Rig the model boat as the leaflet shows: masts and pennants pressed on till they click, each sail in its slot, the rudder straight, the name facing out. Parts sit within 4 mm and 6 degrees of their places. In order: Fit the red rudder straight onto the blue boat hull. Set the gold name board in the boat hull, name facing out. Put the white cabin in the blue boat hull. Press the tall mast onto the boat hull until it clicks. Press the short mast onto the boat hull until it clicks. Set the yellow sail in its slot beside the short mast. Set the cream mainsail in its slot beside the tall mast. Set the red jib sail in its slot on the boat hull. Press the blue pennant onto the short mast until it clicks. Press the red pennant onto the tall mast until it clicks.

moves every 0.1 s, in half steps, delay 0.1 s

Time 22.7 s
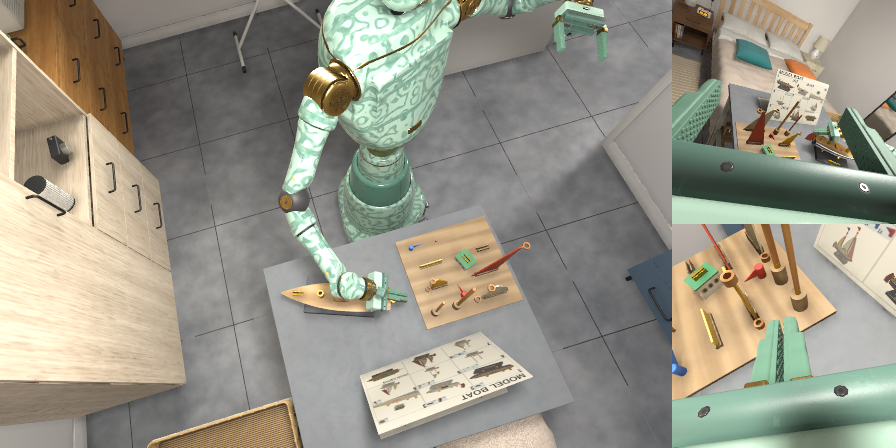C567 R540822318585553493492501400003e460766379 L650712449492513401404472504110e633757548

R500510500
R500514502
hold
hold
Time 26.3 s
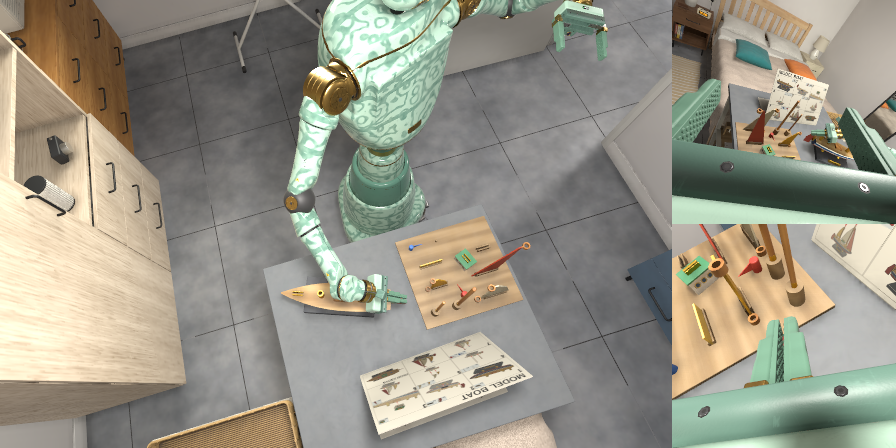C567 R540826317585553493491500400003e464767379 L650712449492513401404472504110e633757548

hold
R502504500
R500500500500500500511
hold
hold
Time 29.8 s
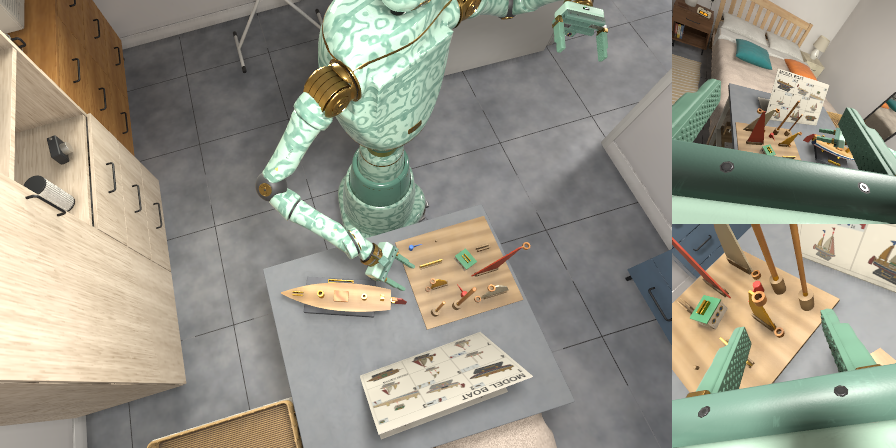C567 R542812331574556463454503411080e443763389 L650712449492513401404472504110e633757548

R510490508500514502500e517534532
R504496504e508516514
R500502502500502500500e502504504
R500500500
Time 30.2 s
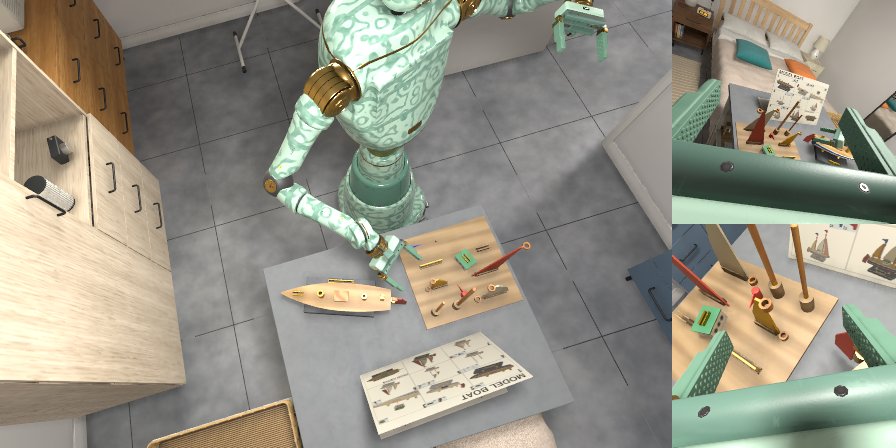C567 R544811333570557457447502415102e446770396 L650712449492513401404472504110e633757548

hold
R502500500
R506498504500498498500
R516494510500496492500
R530490517498492486500e510510508
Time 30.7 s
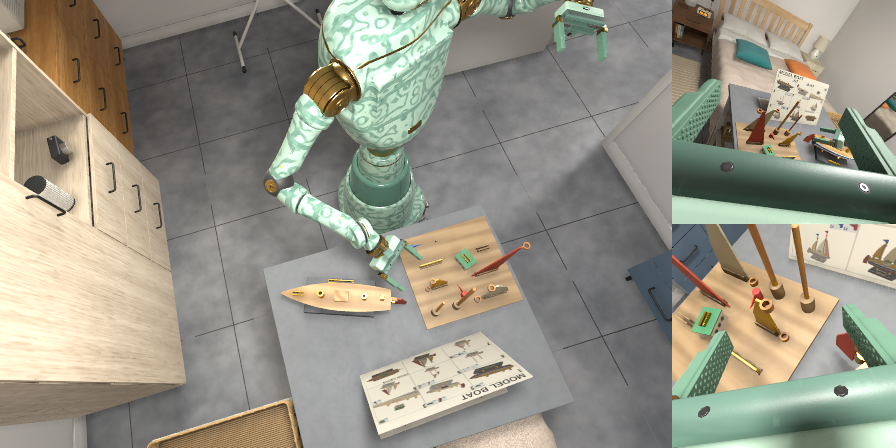C567 R545810333570557457447502415102e447770396 L650712449492513401404472504110e633757548

R543484525497490478500e514516512
R551474529495490472500e516518514
R555466527493492466500e520522516
R555458523491496462500e524524517
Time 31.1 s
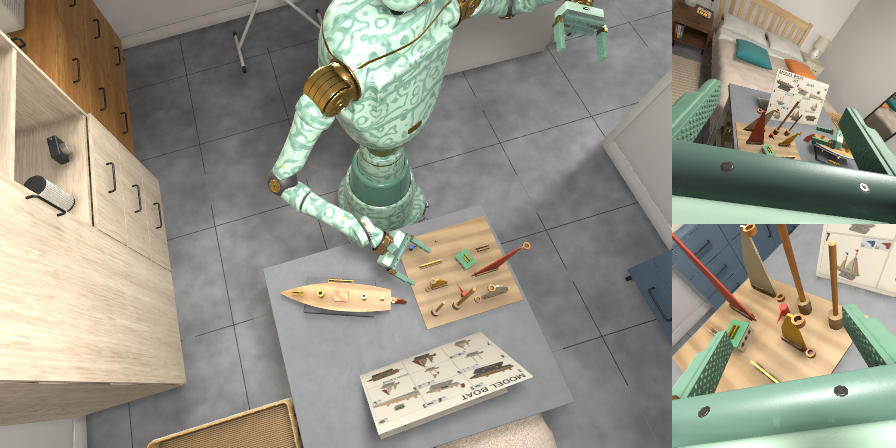C567 R554807338581544461454508412102e450774399 L650712449492513401404472504110e632757548

R550452519489502458500e526526519
R544450509489512456500e530526521
R532454495491522458500e535526523
R520464486493530464500e537526525
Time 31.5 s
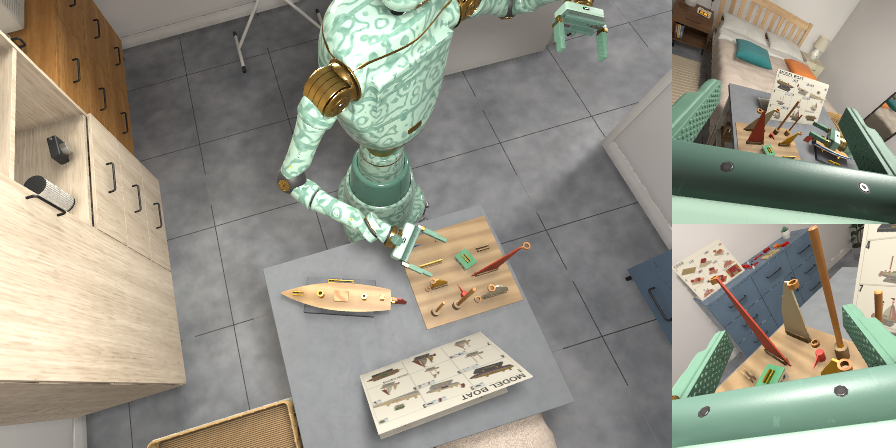C567 R565797342589515457455515412102e456779403 L650712449492513401404472504110e633757548

R507478478497540472500e541526527
R495502472504548482500e543524527
R487526476510550494500e545522529
R484548484516550504500e545522531
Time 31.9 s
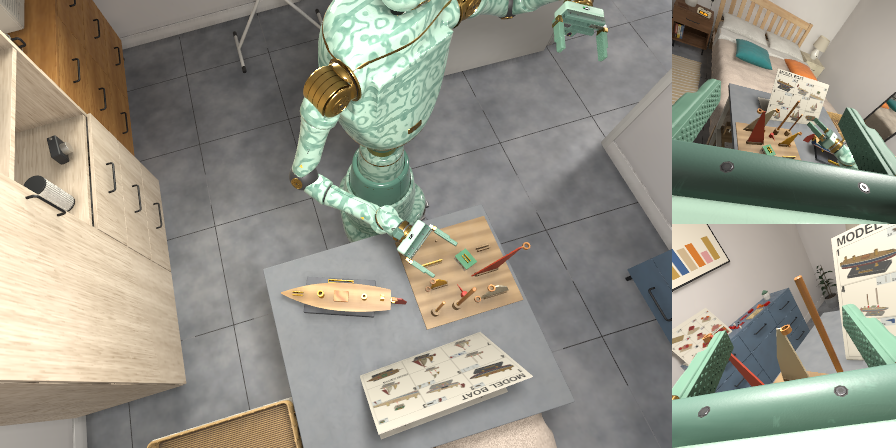C567 R567793337575496434436524427102e464785409 L650712449492513401404472504110e633757548

R484568496524548515500e547520529
R486582510531540525500e547516529
R491590526533532531500e543514527
R495590540535522533500e541512525
